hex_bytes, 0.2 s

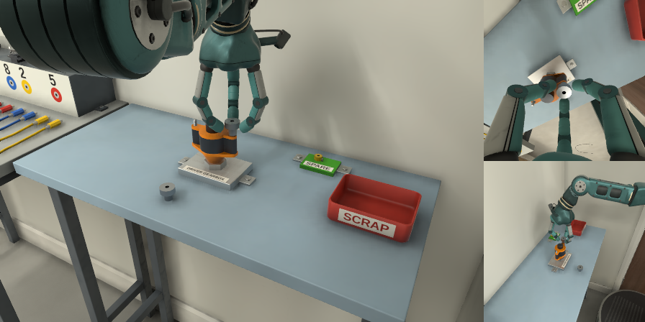R -19 281 590, 0 100 -4, -5 -4 -100, 31, tips 0 -24 152, 21 12 153, -20 12 153. Base. Camera 393, -1 52 85, 100 1 0

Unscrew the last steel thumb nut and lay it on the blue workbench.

8017FF8068008017F3D9580081B8007E67F28018187ED801800800800
